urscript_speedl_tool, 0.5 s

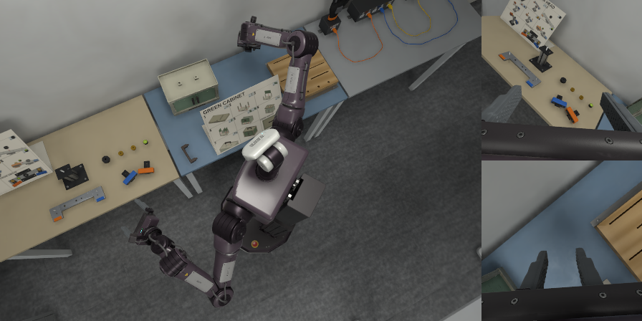R 66 1369 982, 4 94 34, 99 0 -13, 38. L -401 1227 127, -72 42 56, 46 -33 83, 110. Base. Camera 2406, 2 96 27, 100 -2 0

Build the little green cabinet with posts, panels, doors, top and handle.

speedl(in_tool([0.000, 0.000, 0.001, 0.00, 0.00, 0.00]), a=5) # right
rq_move(166) # right
speedl(in_tool([0.000, 0.001, 0.000, 0.00, 0.00, 0.00]), a=5) # left
rq_move(0) # left
set_base([0.013, -0.011, -0.367])
